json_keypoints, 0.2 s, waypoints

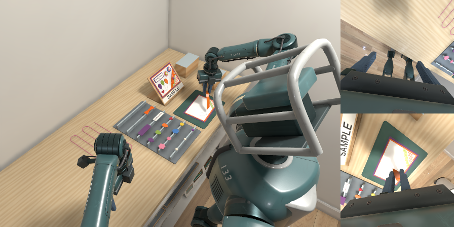R 254 -567 99, 0 1 -100, -89 -46 -1, 15. L 402 110 229, 0 0 -100, 0 -100 0, 110. Base. Camera 173 421 920, 18 -68 -71, -96 -29 2
{"right": {"points": [253.3, -568.6, 218.8, 269.2, -559.3, 99.0, 238.3, -575.4, 98.7]}, "left": {"points": [402.1, 110.5, 349.2, 402.1, 45.4, 229.2, 402.1, 175.4, 229.1]}, "base": [0.0, 0.0, 0.000]}

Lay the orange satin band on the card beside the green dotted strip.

{"right": {"points": [241.6, -591.7, 191.8, 256.7, -582.2, 71.9, 227.3, -598.9, 71.7]}, "left": {"points": [402.3, 110.0, 348.8, 402.3, 45.0, 228.8, 402.3, 175.0, 228.8]}, "base": [-0.1, 0.0, 0.000]}
